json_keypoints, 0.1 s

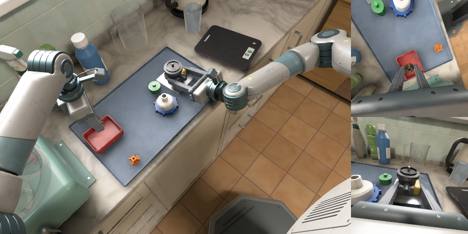R 707 -28 974, 93 23 -30, 24 -97 0, 66. L 661 308 1038, 0 0 -100, -99 11 0, 33. Base. Camera 217 255 1650, 44 -22 -87, -57 -82 -8
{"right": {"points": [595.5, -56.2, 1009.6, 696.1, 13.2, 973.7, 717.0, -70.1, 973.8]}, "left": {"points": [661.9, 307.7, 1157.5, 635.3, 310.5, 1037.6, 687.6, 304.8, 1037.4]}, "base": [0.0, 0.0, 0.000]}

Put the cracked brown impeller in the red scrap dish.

{"right": {"points": [595.7, -56.4, 1010.6, 697.1, 8.3, 973.7, 715.7, -65.1, 973.6]}, "left": {"points": [659.9, 317.0, 1132.2, 650.3, 319.0, 1012.2, 670.1, 315.8, 1012.3]}, "base": [0.0, 0.1, 0.000]}
